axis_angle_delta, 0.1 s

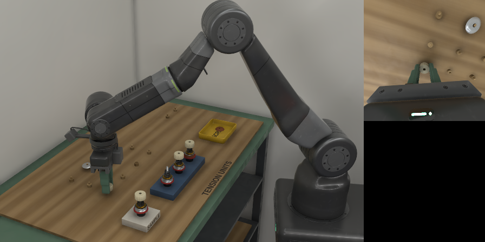R 626 91 31, -1 0 -100, 3 -100 0, 24. Camera 285 1140 780, 12 -88 -46, -99 -14 0

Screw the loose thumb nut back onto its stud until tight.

position: -0.2 -0.1 2.2; rotation: -0.03 0.01 1.00 0.5; gripper: 1.3
